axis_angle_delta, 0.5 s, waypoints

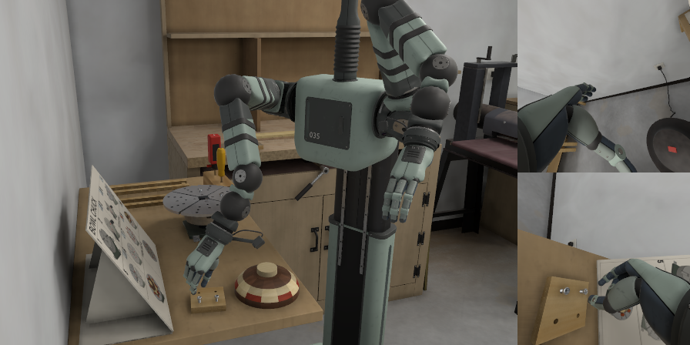R 562 -41 60, 4 -28 -96, 98 18 -1, 12, tips 13 22 105, 13 57 105, 6 36 62, -8 34 56. L 416 353 318, -1 0 -100, -98 -18 0, 81, tips 13 31 88, 18 -110 90, 4 -111 90, -11 -111 88. Base. Camera 1191 690 654, -71 -63 -32, -66 75 1

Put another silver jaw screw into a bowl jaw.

right position: -0.2 -0.3 -2.8; rotation: 0.84 -0.55 -0.02 0.4; index: 0.0 0.0 0.0; middle: 0.0 0.0 -0.1; ring: 0.0 0.0 0.0
left position: 0.0 0.0 0.0; rotation: 0.99 -0.10 -0.01 0.1; thumb: 0.0 0.0 0.0; index: 0.0 0.0 0.0; middle: 0.0 0.1 0.0; ring: 0.0 0.0 0.0
base: 0.0 0.0 0.0
